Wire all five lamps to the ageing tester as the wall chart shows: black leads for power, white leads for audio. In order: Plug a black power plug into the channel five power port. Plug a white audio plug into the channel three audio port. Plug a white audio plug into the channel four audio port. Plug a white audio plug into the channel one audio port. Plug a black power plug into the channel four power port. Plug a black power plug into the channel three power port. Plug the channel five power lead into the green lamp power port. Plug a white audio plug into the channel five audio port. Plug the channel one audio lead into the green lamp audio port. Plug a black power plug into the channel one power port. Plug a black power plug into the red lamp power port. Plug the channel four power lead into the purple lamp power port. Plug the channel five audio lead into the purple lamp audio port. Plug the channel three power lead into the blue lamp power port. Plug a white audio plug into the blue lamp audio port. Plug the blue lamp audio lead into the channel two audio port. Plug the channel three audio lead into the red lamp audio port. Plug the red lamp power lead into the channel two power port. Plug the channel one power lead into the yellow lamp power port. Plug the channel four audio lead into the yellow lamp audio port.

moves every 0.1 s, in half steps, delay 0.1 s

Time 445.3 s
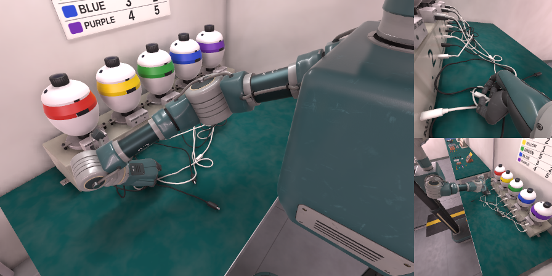C540 R448636370487588545595499530000t518535606i518557608m507543566r490541559l479540554e500569367

R502466496m500501498l500501498e493470511
R502444500r499501499e486440519
R502444500e490444519
R504468500t500506498r499501499e493468509
Rr500501499e498494500
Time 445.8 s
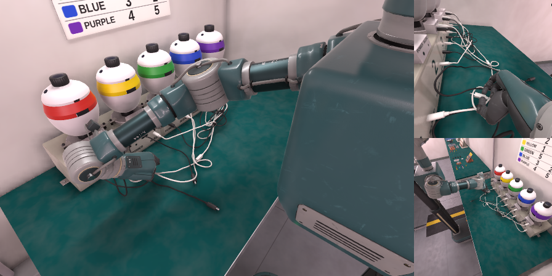C540 R448627368486588545595500530001t518535606i518557608m507544563r490542556l478541551e498560371

hold
Rt501506497
hold
R502498498500502500500
R505494491494502499500
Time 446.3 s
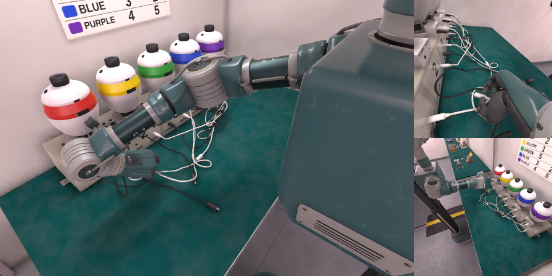C540 R448626368487589544595499530001t517535607i518557608m507544563r490543556l478541551e498559371

R508492483486504497500
R514488475475506494500e503488514
R515486468469510493500e503486514
R517484466465510491500e508490517
R519484466461510492500e510494521
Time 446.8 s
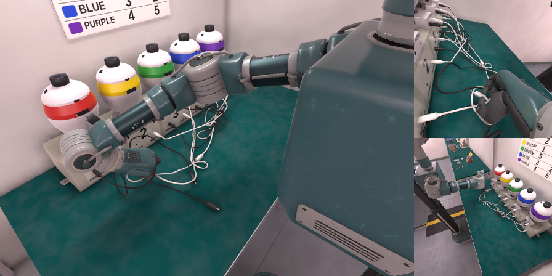C540 R450624364491594532597500526001t518535607i519556608m507544563r490543556l478541551e499557373

R519484466461510492500e512498521
R519484466461512492500e512502519
R519486466461512492500e514508519
R517486470461510494500t500504499i500497499m500501500e512498521
R516488474465508495500t499499502i499500502m499499511r500497510l501498509e512494521
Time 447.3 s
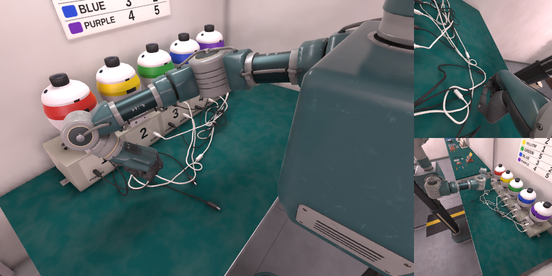C540 R455621354500600499599500516000t518540604i519552606m507544563r490543556l478541551e502557379

R510490483480506498500t499501502i500499502e507492513
R505496491t500503501
Rt501500500i500499500
Rt501503498i501496498m500500499r500501499l500500498
R501498512506498501500t500501499i500498499r500500498l500500498e498488502
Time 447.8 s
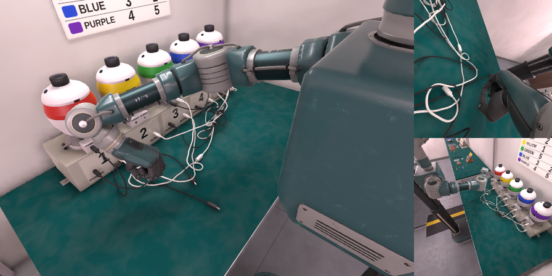C540 R457619350501599484599501512000t518540607i519553608m506543573r490540566l479539560e504556382

R499498548522494504500t499496500i499504500r500500499l500500499e492458505
R496500583541490506500t499490502i498512500m500500501r500500501l500500501e490446505
R495506599555486509500t500487502i498515500m500500502r500500502e494456503
R497522597559486509500e496490496
R498546591553486509500e502524496
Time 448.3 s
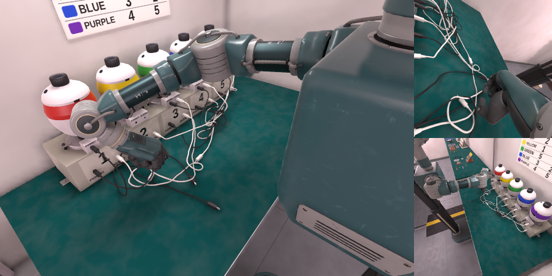C540 R456619365498600507598501518006t517531608i518562608m506543573r490540565l479539559e503548383

R499570572539490508500t500498499e503550492
R500582542523494506500e507570485
R499572512e506570479
R497544486502502502500t500500499e500554476
R493516471500506500500e493534472
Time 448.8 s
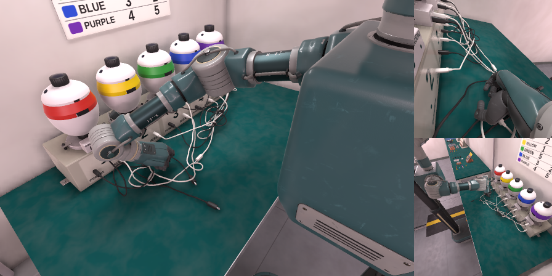C540 R455635381491593534597500525014t517526607i517568608m506543574r490540566l479539559e504559381

R488502461500512500500e489526465
R488500455500518500500
R488498453500522502500
R490500455500524502500t499501500i500499500
R492500461500522500500t500503499i501496498m500500499r500500499l500500499
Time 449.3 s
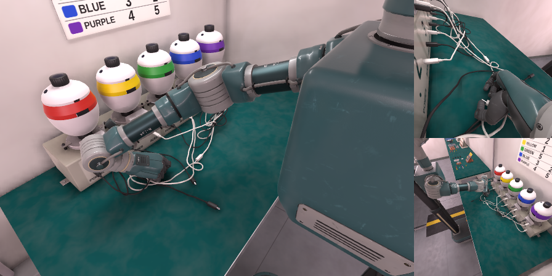C540 R452637372496594535599500512014t518526606i517568608m506543574r490540566l479539559e500565371

R493500469500520500500t500501500i500499500m500501500r500500501l500499500
R496500476500512500500t500503499i501497499m500501500r500500499l501500500
R499498484500506500500t500500501i500500501r500500501l501500501
Rt499501500i500498500r500500499
Rt499500501i499500501r500500501
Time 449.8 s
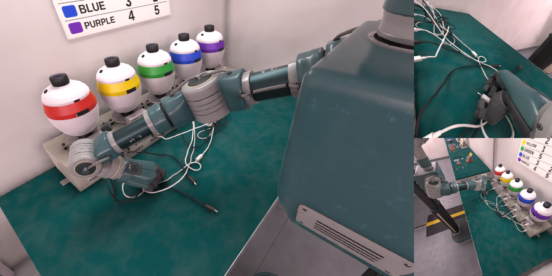C540 R451637366500594535600500500010t518529606i518565607m506544574r490540566l479539559e498566365

hold
hold
hold
R497500494502506500500t499499500i500501500
R493500487502510500500r500500499
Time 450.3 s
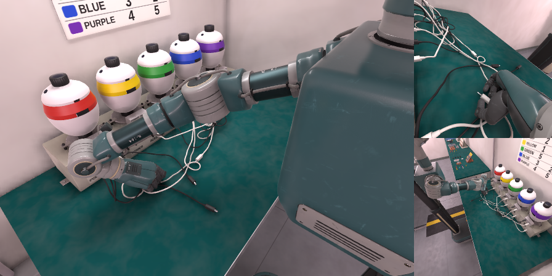C540 R451637366500594535600500500010t518529607i517565608m506544574r490540567l479539560e498566365

R492500481502512500500
R494500478500510500500i500500499l500499500
R498500480500508500500t499500499
R499500484
R501500492500502500500
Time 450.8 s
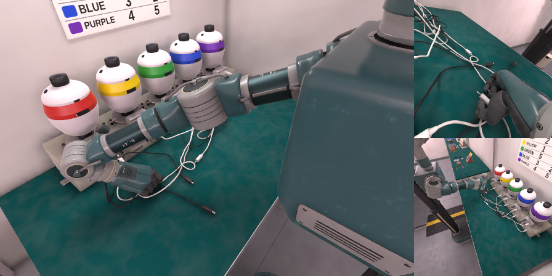C540 R449637362503593536600500491011t518528606i518566607m506544574r490540566l479539560e496566359

Rt498500500
hold
Rl500501500
hold
hold
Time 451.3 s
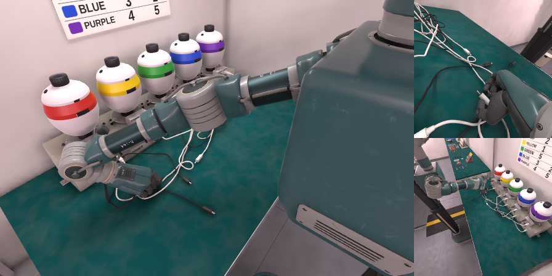C540 R449637361504593536600500490011t517528606i518566607m506544574r490540566l479539560e496567358

R497498494492510503500t500501500i500499500
R493496493486518503500t500504499i500496499m500500498r500500498l500500498
R493498495484520503500t500501500i500499500m500500501r500500501l500499500
R498500496488516501500t500504499i500497499m500500499r500500499l500500499
R500500498494510501500t500500501i500499501m500500501r500500501l500500501
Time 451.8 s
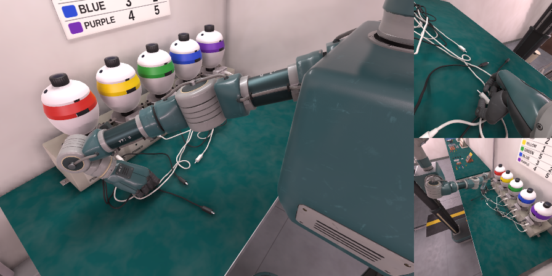C540 R448637360505596527598500480008t518531606i518564607m506544573r490540565l478539559e495566357

Rt500503501i501496501m500500501
Rt499503501i500496501
Ri500495500
R504500500t499503500i500495500
Rt500500499i501494500
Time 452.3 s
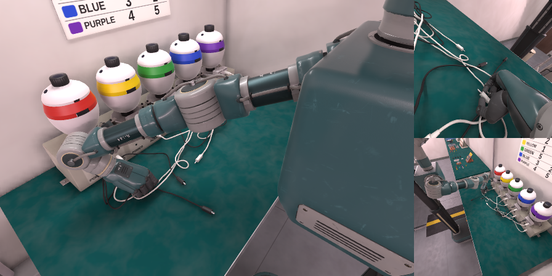C540 R448637360506597525597500477003t517534607i518559608m506544574r490540566l478539560e495566356

Rt501501498i501496498
Rt501507496i502492495m500500497r500501498l501500498
Rt501513494i502489493r500500497
Rm500500497r500500497l501500497
R504496504500498500500m500500497r500500497
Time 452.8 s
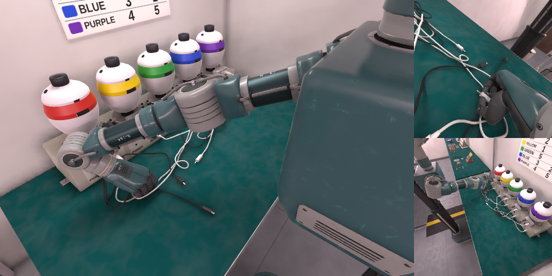C540 R448637360506597525597500477000t518535606i519555607m506544572r490540564l479539558e495566357

R507494509502494500500m500500497r500500497l501500498
R512496521506482499500m500500497r500500497l500500498
R517496529510470499500t502512494i502489494m500500497r500500497l500500498
R520498538512464499500
R520498544512462499500m500500497r500501497l500501498
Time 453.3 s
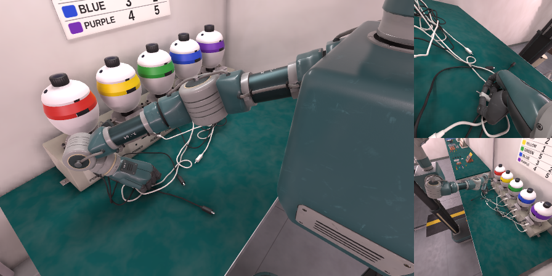C540 R450636365502595530600501492000t517536606i521555607m506544567r490540559l479539554e497566363

R520500546512460499500
R520500544512462501500
R517502537510470501500m500501498r499501499l500501498
R515500529508478501500e519504530
R510502517504486500500e516514517
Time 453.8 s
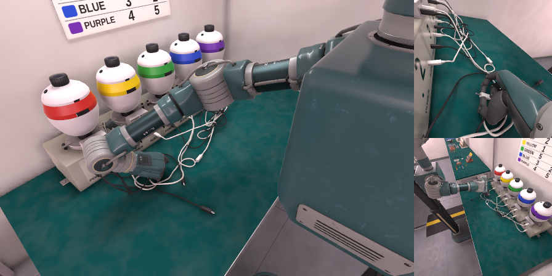C540 R453637376491592538598501522000t516536605i523555607m506544564r490541557l478541552e502564376

R507502509502492500500r500502499e511514509
Re504508502
R502500500
hold
hold
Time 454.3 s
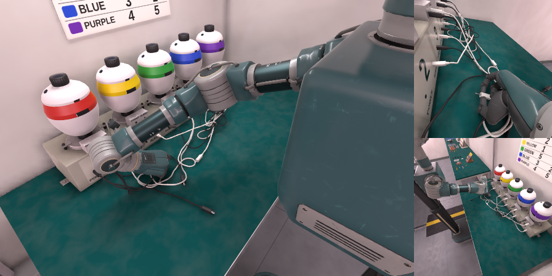C540 R454637378489591539596500527000t516536605i523555607m506545563r490543556l478541551e505566378

hold
hold
hold
hold
hold
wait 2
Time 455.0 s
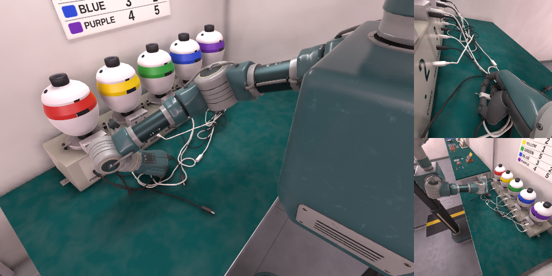C540 R454637378489591539596500527000t516536605i523555607m506545563r490543556l478541551e505566378

hold
hold
hold
hold
hold
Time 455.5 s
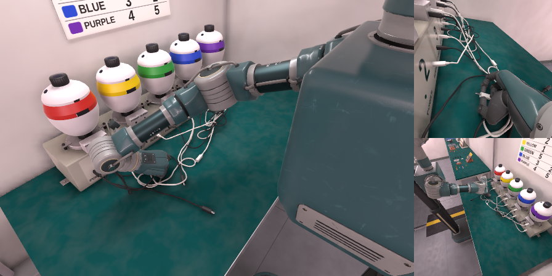C540 R454637378489591539596500527000t516536605i523555607m506545563r490543556l478541551e505566378

hold
hold
hold
hold
hold
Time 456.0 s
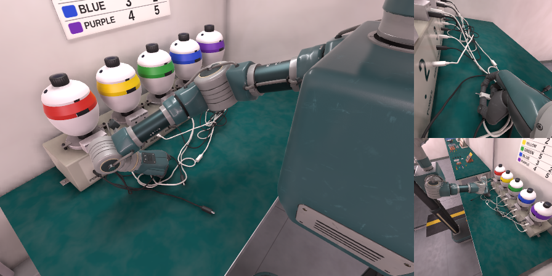C540 R454637378489591539596500527000t516536605i523555607m506545563r490543556l478541551e505566378

hold
hold
hold
hold
hold
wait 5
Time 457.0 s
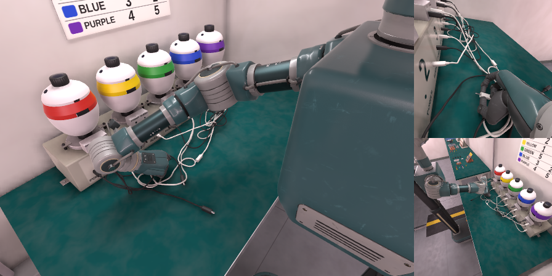C540 R454637378489591539596500527000t516536605i523555607m506545563r490543556l478541551e505566378

hold
hold
hold
hold
hold
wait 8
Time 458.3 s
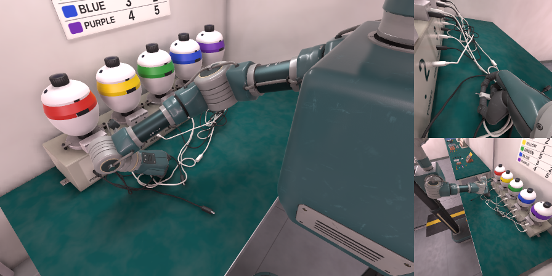C540 R454637378489591539596500527000t516536605i523555607m506545563r490543556l478541551e505566378

hold
hold
hold
hold
hold
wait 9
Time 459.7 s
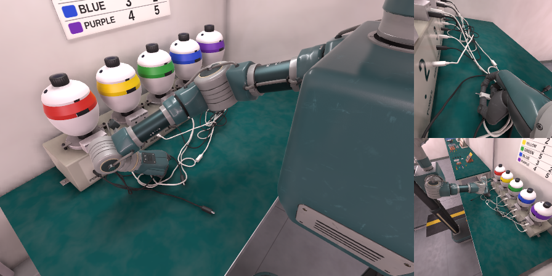C540 R454637378489591539596500527000t516536605i523555607m506545563r490543556l478541551e505566378

hold
hold
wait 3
R500500500t503510495i498491494m500500501r500500501l500500501
Rt502505498i497496498m500499505r500499502l500500503
R503498494t502496502i496506500m500500506r500499505l501498507
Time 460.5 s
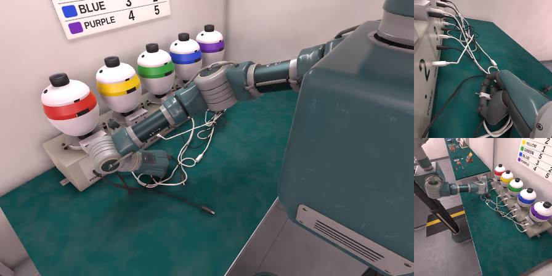C540 R454637378489591539596500527000t516536605i522555607m506545564r490543557l478541551e505566378

R505496486t501498501i497504500m500498508r500498505l500498504
R506496481t501493501i498509500m500500507l500499502
R506498481t500494500i498507500m500500505r500500502l500500502
R505498486t500496500i499504500r500500502
Rr500500502
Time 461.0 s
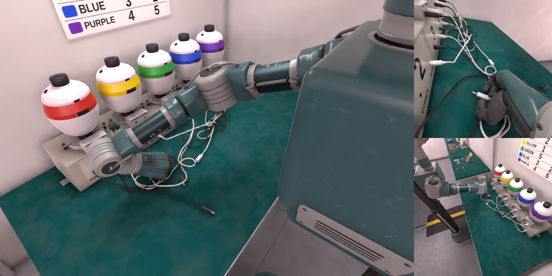C540 R455637375489591539596500527011t517529607i517565608m506544574r490541562l478539557e505566378

Rr500500502l501500502
Rr500500502
hold
R502500498502500500500r500499501
R502500498506502499500r500499501
R502502498508502501500
R502506496
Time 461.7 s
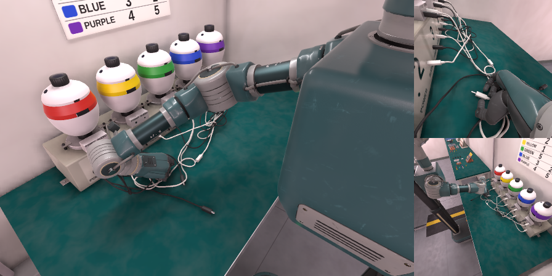C540 R455637375489591540596500526011t518529607i517565608m506544574r490540566l479539560e505566378

R502510496
R502512498
R500510500
R500498498
R500498500
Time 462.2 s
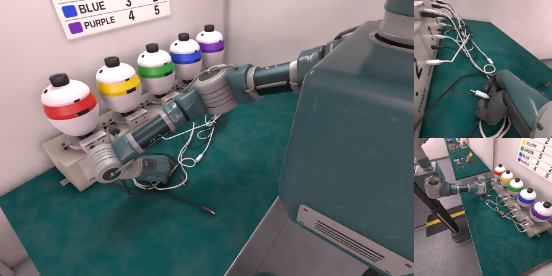C540 R455638375488590543597500526011t518529606i517565608m506544574r490540566l479539560e505567377

Rt499500500
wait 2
R502500498
Rt500502500i500498500
Rt500505500i501495500
hold
Ri501495500
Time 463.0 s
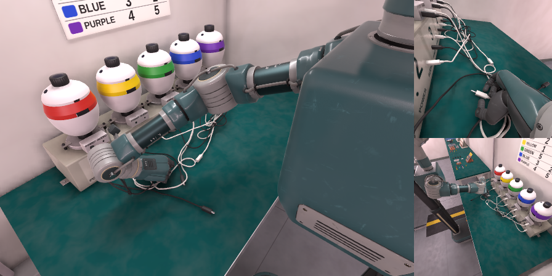C540 R455638375489590542597500526007t518531607i518562608m506544574r490540566l479539560e505567377

R502500500i500495500
Ri500495500
Rt500503500i501495500
Rt500502500i500499500
Rt500504498i501496498m500500499r500500499l500500499
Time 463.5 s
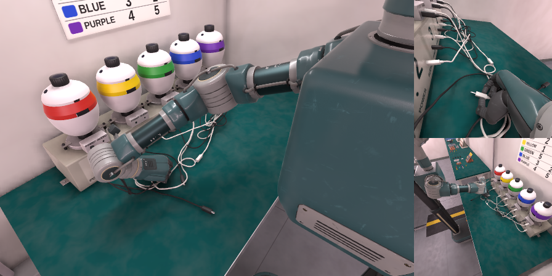C540 R455638375489590542597500526002t518533607i519557608m506544574r490540566l479539560e505567377

Rt500508496i501491495m500500497r500500497l500500497
Rt501511494i502489493
R502488498t501507497i502492496m500500497r500500497l501500497
R502472498t500505498i501494497m500500497r500500497l501501498
R500450498m500500497r500500497l501501498
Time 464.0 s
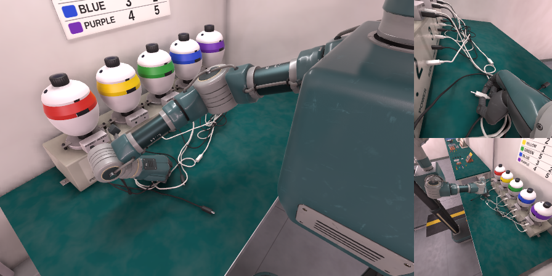C540 R455638375489590542597500526000t518535606i519555608m507544571r490540563l479539557e505567377

R500436498m500500497r500500497l500500498e492452517
R502448498m500500497r500500497l500500498e491454513
R502474500t501506497m500500497l500500498
Rm500500497r500501498l500501498
Rm500500497l500501498
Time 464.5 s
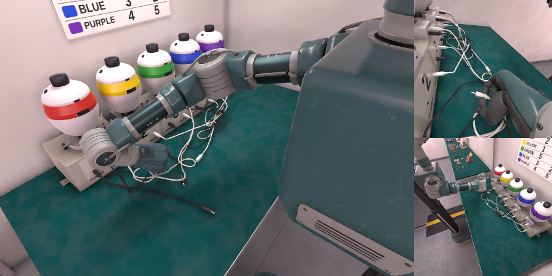C540 R455627375488590542597500526000t517534606i519555608m507544566r490540559l479540553e504559381

R502500498500500498500m500501498r500501499
Rm500501498r499501499l500501499
hold
hold
R500498498r500501499
R500488496t501508497i502492496m500500501
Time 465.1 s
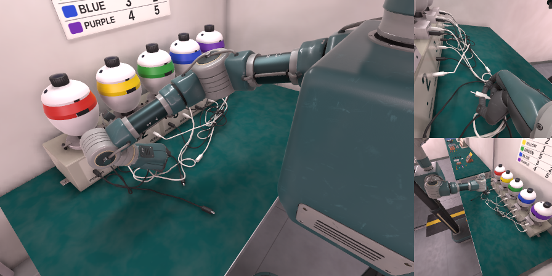C540 R455627375489590542597499526001t518534606i519555608m507545563r490542557l478542551e504559380

R497466492t501512494i502488493r500501500e490466501
R490446483498496504500i502488493r500501500e490452505
R477434464491486515500t501513493i501487492e495454511
R467438447480474524500t501514493m500500499e504454520
R459444444473462531500t502512494i501488493e508434525
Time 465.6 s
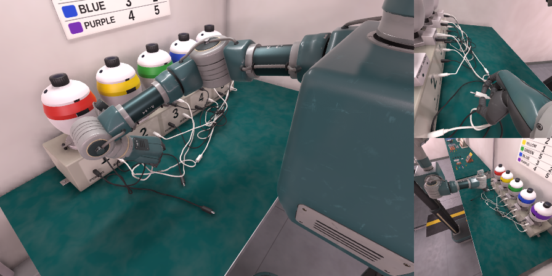C540 R452616370481591538595506532000t517535606i520555608m507545563r490543556l478542551e503552382

R455454450467458531500t502514492i502486491e515436531
R449466469465458529500t503517491i504484489
R445480489466462525500t503519489i504482487
R445494517474468521500t503521487i504480485e531512535
R453506533481476514500t503523485i505478483e525522526
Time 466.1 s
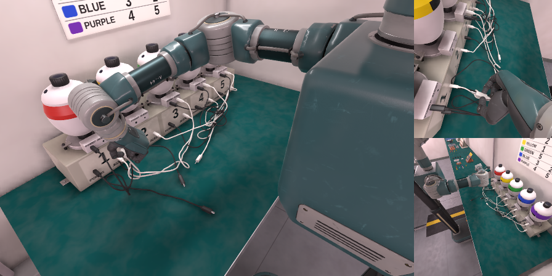C540 R438607361452588502574540554000t517535606i519555608m507545562r490543556l478542551e507540389

R463510534489488507500t503524484i505477482
R474506521494494505500t503523485i505478483r500500499
R487502507t503521487i505480485
Rt502517490i503483488m500501499r500501499l500500499
Rt502512493i503487491r500501499l500501499
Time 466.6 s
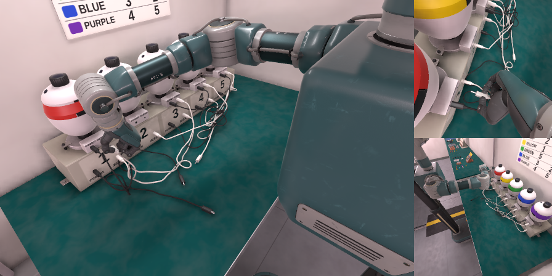C540 R431609367448585491567547557000t517536606i519555608m507545562r490543556l478542551e510544392

Rt501511494i502488492
Ri502488492
hold
hold
hold
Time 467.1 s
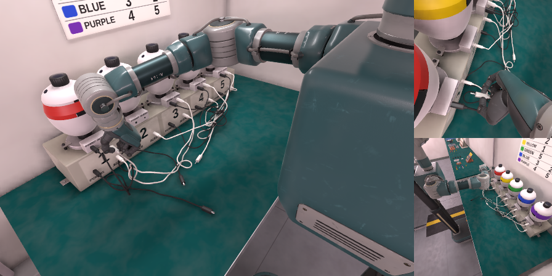C540 R431609367448585491567547557000t516535606i520555608m507546562r490544555l478543550e510543392

R500498498493506493500
R498498498489510485500m500499501r500500501l500499501
R496498498484512483500
R498498498487510487500
R500498498491506493500
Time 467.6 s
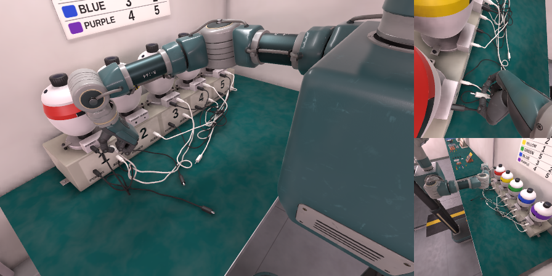C540 R430609367455588487574545549000t516535606i520555608m507545562r490544556l478542551e508544390

hold
hold
R489500507
R478500518
R474500521
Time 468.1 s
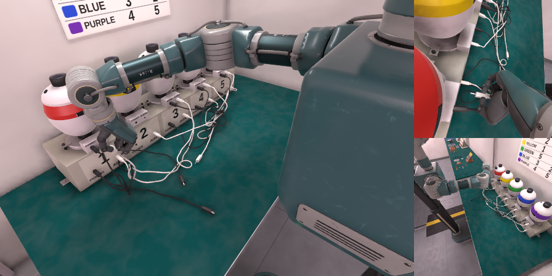C540 R429609368456589486576545547000t516535606i520555608m507545562r490544556l478542551e507544389

R479498514
R487498509
R491498507
R491500507
R490500505
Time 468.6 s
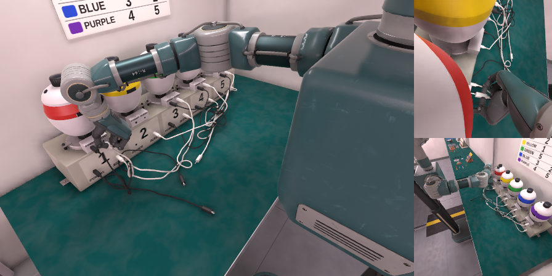C540 R425609372457589485576545547000t516535606i520555608m507545562r490544556l478542551e505544386

R494498503
R498498500
Rt503514492i502486491l501500500
Rt503517491i502484489
Rt504519489i503482487
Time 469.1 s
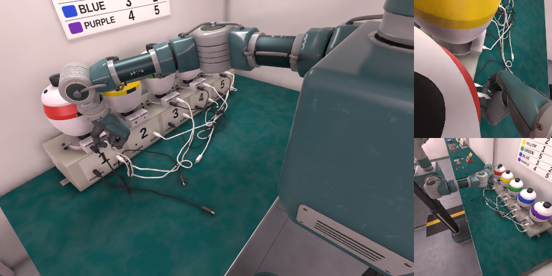C540 R424609373456589486576545547000t515535606i519555608m507545562r490544556l478542551e504544385

Rt505521487i505480485
R506500495t505524484i505478482
R513500491
R519500484t505523485i505479484
R522498480t504519489i504483488m500501499r499500499l500500499
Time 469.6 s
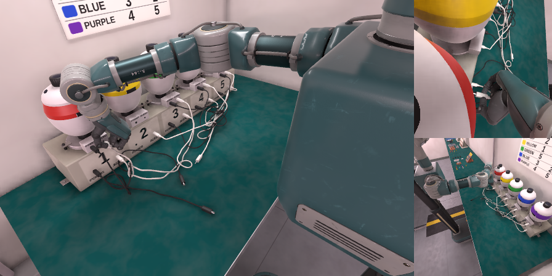C540 R425609372456589486576545547000t515535606i519554608m507545562r490544556l478542551e505544386

R518498482t504514492i503486491m500501498r499501498l500501499
Rt503511494i502489493m500500499r500500499
hold
Rm500500501l500499501
hold
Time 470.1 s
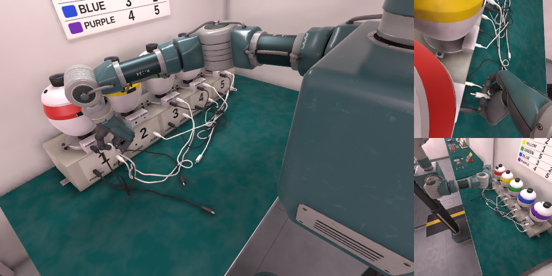C540 R428609370456589486576545547000t516535606i521554608m507545561r490544555l478543550e506544388

hold
hold
hold
hold
hold
